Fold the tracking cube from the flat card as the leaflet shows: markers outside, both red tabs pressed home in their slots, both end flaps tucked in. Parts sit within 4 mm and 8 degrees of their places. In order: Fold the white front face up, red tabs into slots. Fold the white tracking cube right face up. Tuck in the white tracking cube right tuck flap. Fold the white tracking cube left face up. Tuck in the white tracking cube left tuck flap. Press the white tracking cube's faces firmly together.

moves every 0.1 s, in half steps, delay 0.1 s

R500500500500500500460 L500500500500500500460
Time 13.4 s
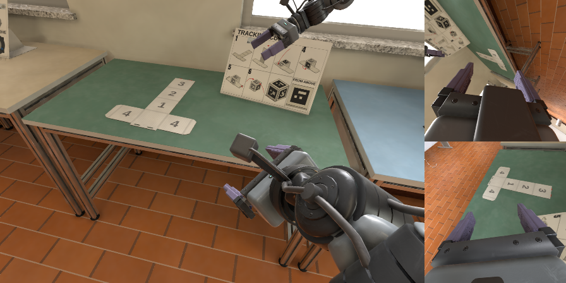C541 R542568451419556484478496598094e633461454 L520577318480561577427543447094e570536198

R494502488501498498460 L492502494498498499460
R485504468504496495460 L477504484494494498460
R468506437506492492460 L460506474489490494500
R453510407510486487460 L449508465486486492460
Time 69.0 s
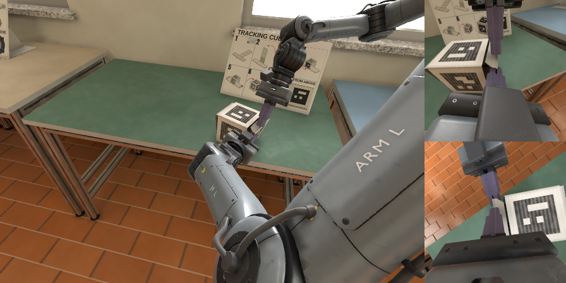C541 R541606392468586461421498561000e632541446 L537614389552529580577524441002e517557267

R496508505 L495498506490500487500
R496508505 L496498505493500489510
L498500503495500491508
hold
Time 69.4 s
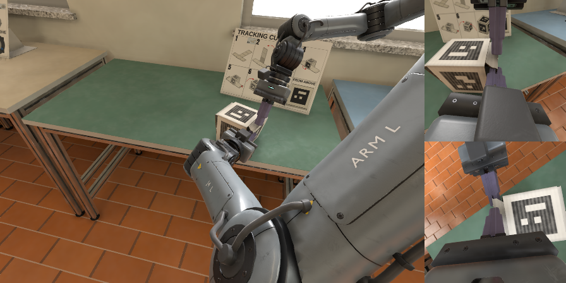C541 R540605393469586460420499561000e630540446 L536613389554529579578519440002e516557269

hold
hold
L500500500
L500500497
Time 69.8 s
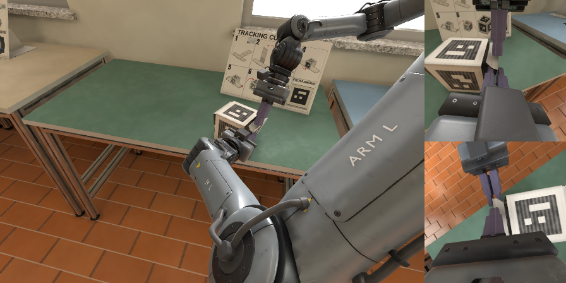C541 R540606394469587460420500561000e630540446 L536613390554529579578517440010e516557270

R499504502 L492496484498500499500
R496504502 L485492468
R495504504 L476488459
L476486459500500500490
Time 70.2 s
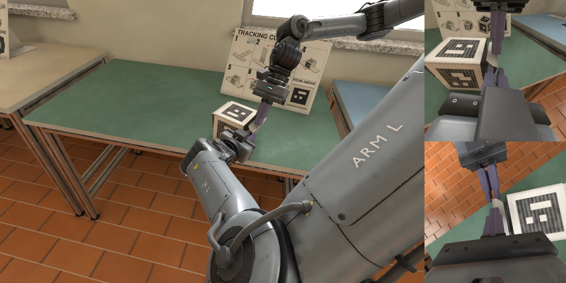C541 R539607394470587461421500561000e630540446 L533612384554529579578516440010e514554265

R498500503 L492492468495500494500
R498500503 L509500482490500487500
R498500503 L527508501489500484500
R498500503 L536512518489500484500
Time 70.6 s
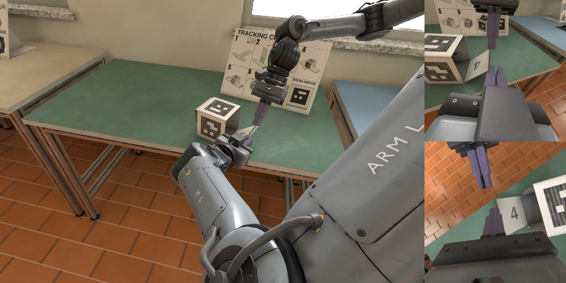C541 R538607394470587461421500561000e629540446 L534611380557529577579506439000e514553262

R498500503 L531514532492500491500
R498498503 L518512539497500498500
R500488500 L502508530
R500478500 L492502514
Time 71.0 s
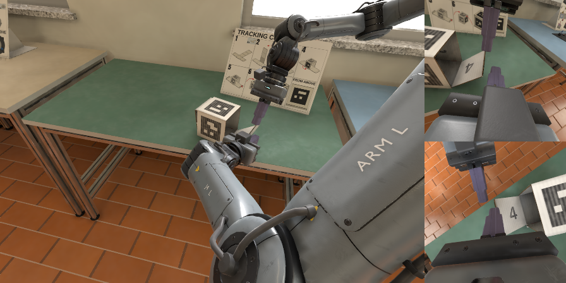C541 R538606395470587461420500561000e629539446 L539614386558529576579500439000e516557269

R481482511 L493500502
R463492525
R470506522
R488518509e493510489
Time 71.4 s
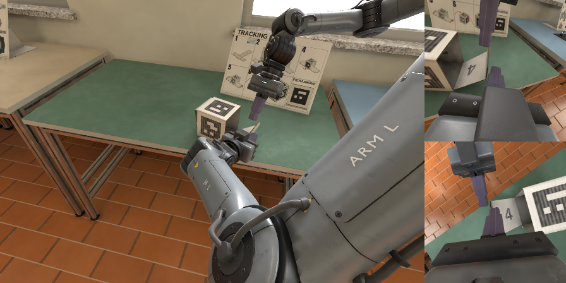C541 R533604399470587461420500561000e625537446 L538614387558529576579500439000e515557269

R500516500
hold
hold
hold
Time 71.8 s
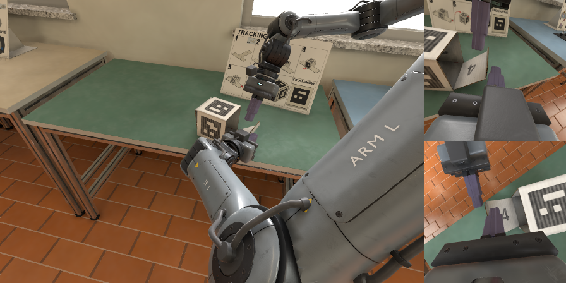C541 R533606399470587461420500561000e625539445 L538614387558529576579500439000e515557269

R501488498 L495498494502500501500
R505476496 L488498486505500504500
R514472488 L481502488513498515500
R529474479 L481506492523496528526
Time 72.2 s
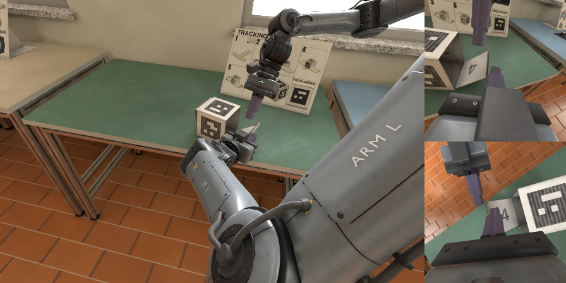C541 R534602398469587461421500561000e626538446 L536614385557529577580505440000e515556267

R541482471 L484510498532494537500
R547490466 L484514501535494543500
R548492464 L483516502533494546500
R544492466 L484516505530492546500
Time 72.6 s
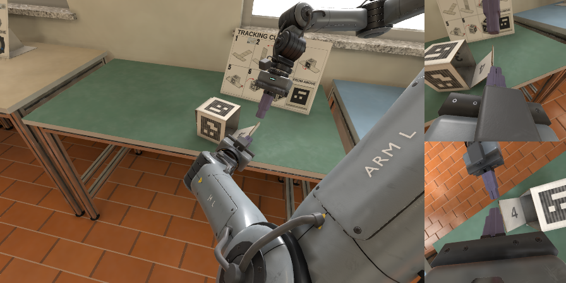C541 R544598390469587461421499561000e632539447 L531616385544524586573547450022e518556263

R534494473 L485516506528490545500
R522496484 L488514509525492542500
R511498493 L494512518517494531500
R502500497 L501510528509496517500
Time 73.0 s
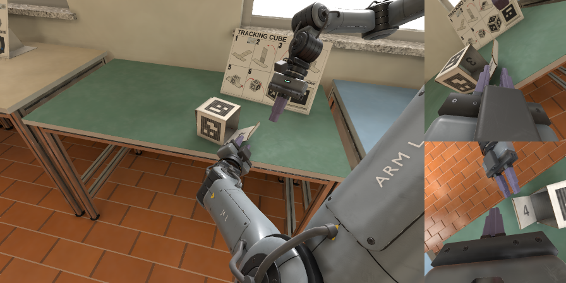C541 R549597386469587461421499561000e636540448 L529619387533520592558573464026e522558263

L505508529505498509500
L507504523500498503474
L504502511
L502500501500500500500
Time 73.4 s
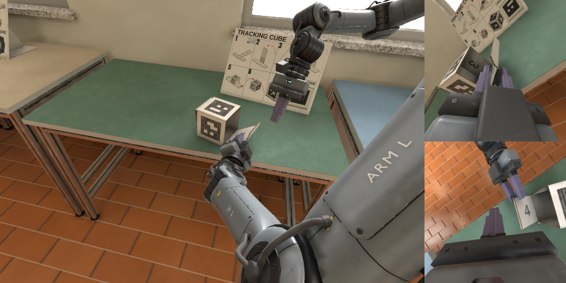C541 R550597386470587461421500561000e636540448 L530621392531519593554577467026e523561266

L500500500
hold
hold
hold
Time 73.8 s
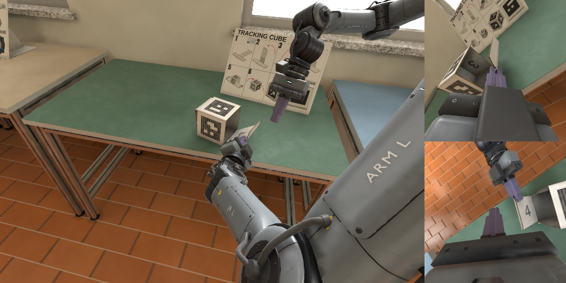C541 R550597386470587461420500561000e636540448 L530621392531519593554578467002e523561267

hold
L502496497496502492500
L506492495491502485500
L511486493486504476500
L516482489480506467500
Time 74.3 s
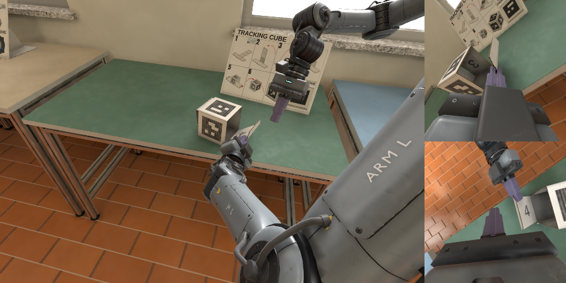C541 R549597386470587461420500561000e636540448 L531619392534521592561569461002e522560266

L517482491475506463500
L520484490474508462500
L520486490475508463500
L519490492476508466500
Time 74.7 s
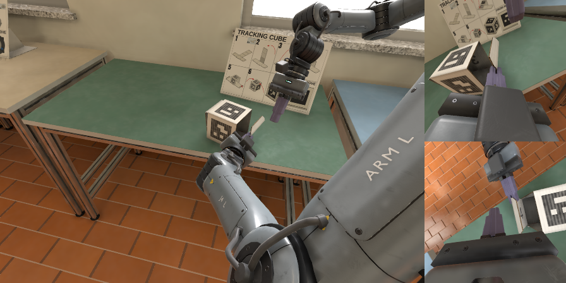C541 R549597386470587461420500561000e636540448 L535615390544526586573545449002e519558265

L515494494481506475500
L511498496488504483500
hold
L504502498
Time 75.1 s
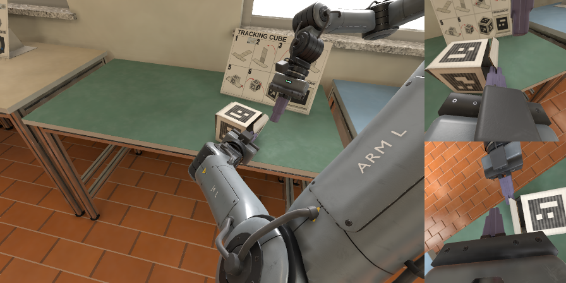C541 R549597386470587461421500561000e636540448 L537614389552528581577526442002e517557267

hold
hold
hold
R496512505
R491526508
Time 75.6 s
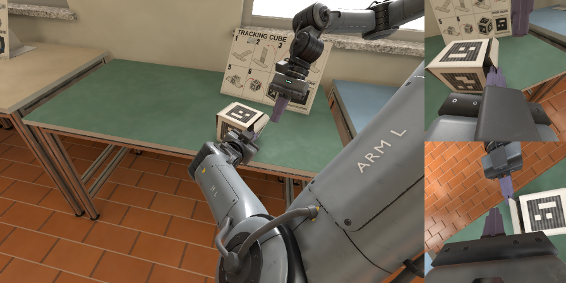C541 R549598387470587461421500561000e636540447 L537614389552528581577526442002e517557267

R489528507
R487522510
R482514514
R481510515
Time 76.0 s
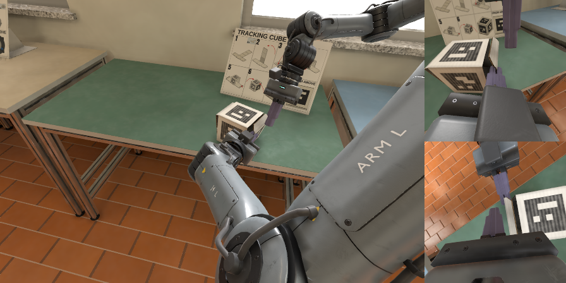C541 R546603389470587460420500561000e634541446 L538614389552528581577526442002e517557267

R481508515
R482504514
R486504512
R489504511
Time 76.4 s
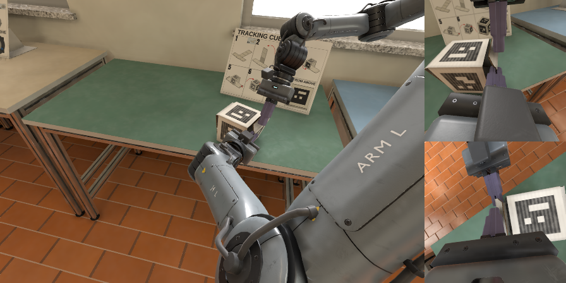C541 R542605392470587460420500560000e631540446 L537614389552528581577525442002e517557267

R494506508
R499508502 L502502497500502500500
R505512496
R511516493
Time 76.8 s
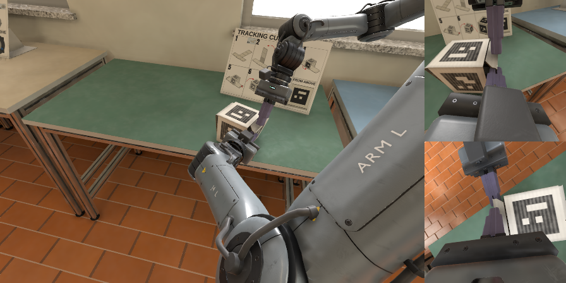C541 R541606392469587460420500561000e632541446 L537614389552528581577525442002e517557267

R511514493
hold
hold
R501510498 L498500503495500494500
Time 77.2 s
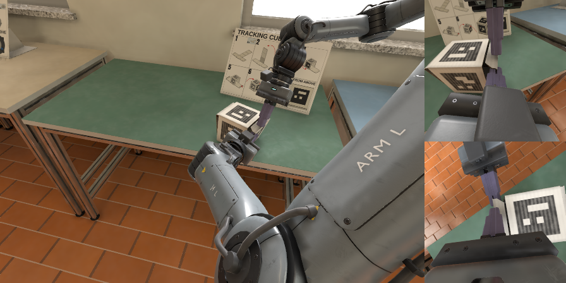C541 R542606392469586461421499561000e632541446 L538614389552528581576526441002e517557267

R496508505 L494498505491500488500
R494508505 L492498507490498487500
R495508504 L495500504493498489500
L499500502495500494500
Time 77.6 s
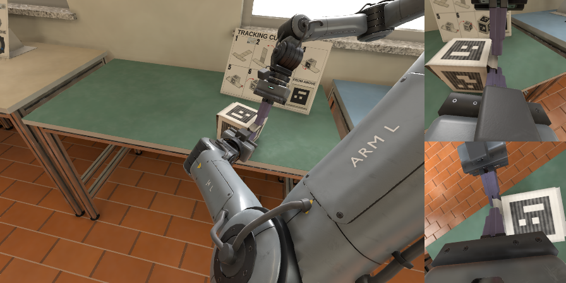C541 R540606394469587461421499561000e631540446 L536613390554529579578517440002e516557269

L500502500498500496500
hold
hold
R504498498 L501500498
R499486502
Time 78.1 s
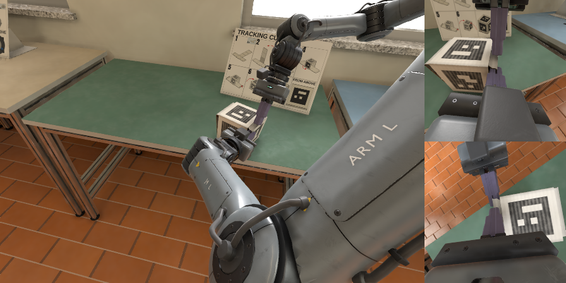C541 R540605394469587461420499561000e630540446 L536613390554529579578516440002e516557270

R478482516
R459488529
R468504525
R485516513
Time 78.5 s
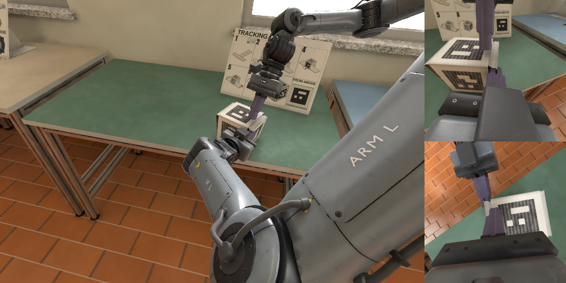C541 R533603398470587461420500561000e625538446 L536613390554529579578516440002e516557269

R493516502
R495512496 L503500500498500499510
L503500500501500498506
R496512495
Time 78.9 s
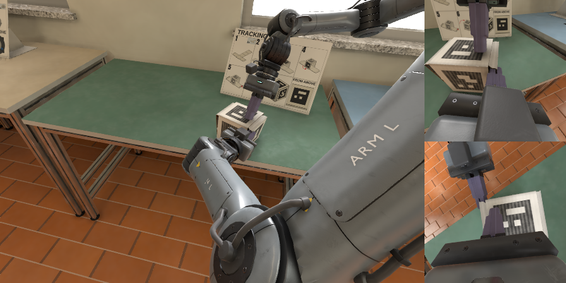C541 R533604399470587460420500561000e624538445 L536613390554529579579517440002e516557269

L503500500
R498512496
hold
L498498499
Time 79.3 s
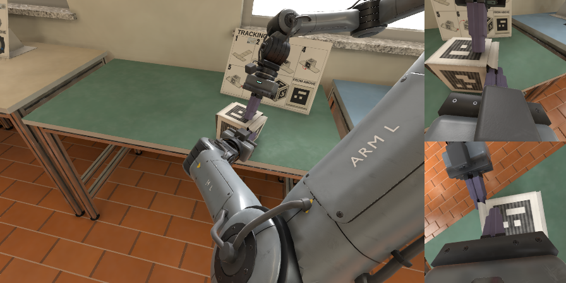C541 R532604399470587461421500561000e624538445 L536613390554528579579516440006e516558269

L493496489
L489494481
L485492473
L486492469498500499494
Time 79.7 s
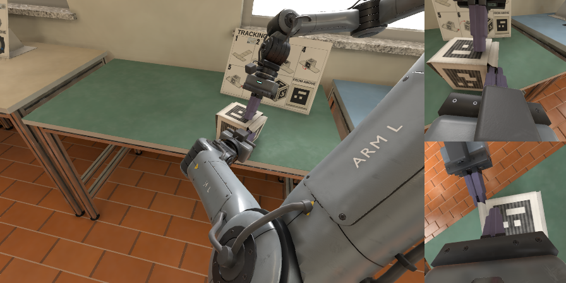C541 R532604399469587461421500561000e624538445 L534612387554528579579516440006e515556267

L501498470495500496500
L513502477492500491500
L522506492489500484500
L525508507486500482500
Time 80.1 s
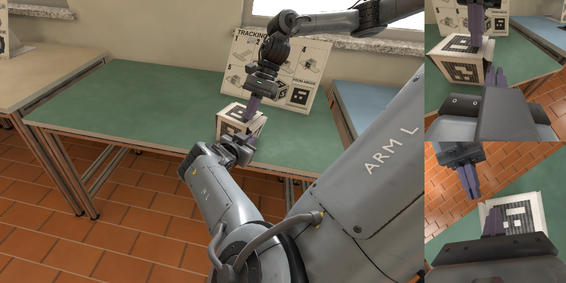C541 R532604399469587461421500561000e624538445 L536612382556529578580507440000e516555264

L520508520491500488500
L510508526
L500506520
L491502511
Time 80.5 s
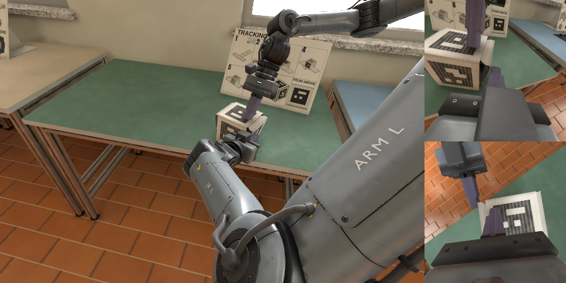C541 R532604399469587461421499561000e624538445 L538614387558529576580500440000e516558269

L493500502
hold
L498500499498500499500
hold
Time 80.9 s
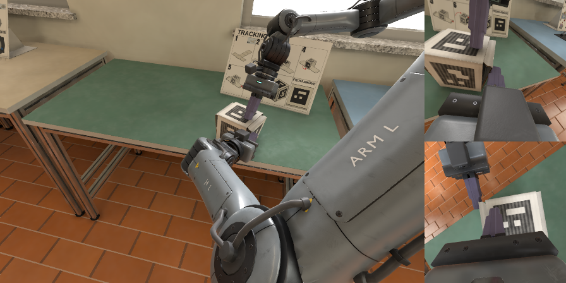C541 R532604399469587461421499561000e624538445 L538614388558529576580500439000e516558270

hold
R502512494 L493500502
L489500507
L488500509
